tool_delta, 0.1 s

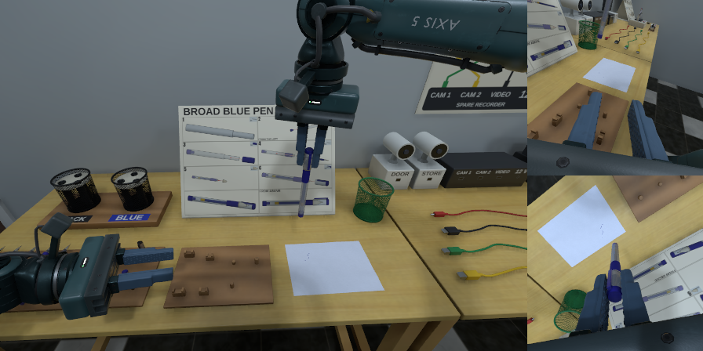R 77 191 357, 0 100 10, -96 -2 29, 14. L -160 329 248, 94 17 28, 29 0 -96, 30. Base. Camera 439, 0 54 84, 100 0 0

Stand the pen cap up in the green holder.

R457459488500497500486 L500500500
